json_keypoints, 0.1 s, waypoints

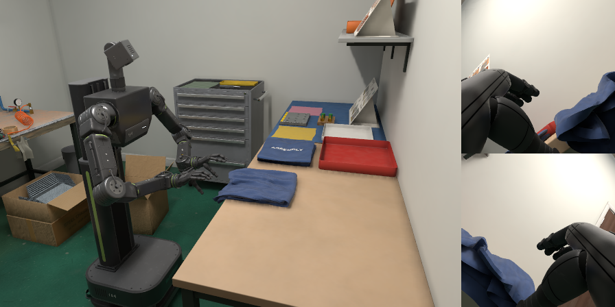R 487 -76 826, 89 1 -45, 45 0 89, 81, tips 12 -9 104, 18 86 105, 3 88 105, -11 88 103, -23 84 88. L 488 105 826, 89 0 -45, -45 0 -89, 81, tips 12 9 104, 18 -86 105, 3 -87 106, -10 -88 102, -23 -85 87. Base. Camera 1020 -1294 1496, -30 88 -37, 95 31 -2
{"right": {"points": [380.1, -76.4, 880.3, 464.2, -75.7, 781.0, 509.8, -75.7, 870.6], "thumb": [12.3, -8.7, 103.8], "index": [17.9, 86.0, 105.3], "middle": [3.3, 87.7, 105.3], "ring": [-10.7, 88.0, 102.5], "little": [-23.2, 83.9, 87.9]}, "left": {"points": [380.6, 104.6, 880.6, 464.8, 104.9, 781.4, 510.4, 105.1, 871.1], "thumb": [12.3, 8.8, 103.8], "index": [18.0, -85.9, 105.3], "middle": [3.0, -87.1, 105.5], "ring": [-10.5, -87.9, 102.3], "little": [-23.1, -85.0, 87.4]}, "base": [0.0, 0.0, 0.000]}

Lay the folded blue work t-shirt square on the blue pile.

{"right": {"points": [374.5, -88.4, 855.8, 467.7, -88.6, 765.2, 504.5, -88.8, 858.1], "thumb": [13.2, -9.3, 104.2], "index": [17.9, 89.0, 104.3], "middle": [3.3, 88.9, 105.3], "ring": [-10.7, 89.0, 102.5], "little": [-23.2, 87.9, 85.9]}, "left": {"points": [376.3, 101.9, 852.7, 469.6, 102.1, 762.1, 506.4, 102.5, 855.3], "thumb": [12.3, 8.9, 104.0], "index": [18.0, -88.9, 104.3], "middle": [3.0, -89.1, 105.5], "ring": [-10.4, -88.0, 102.3], "little": [-24.1, -88.0, 86.4]}, "base": [0.3, 0.0, 0.000]}
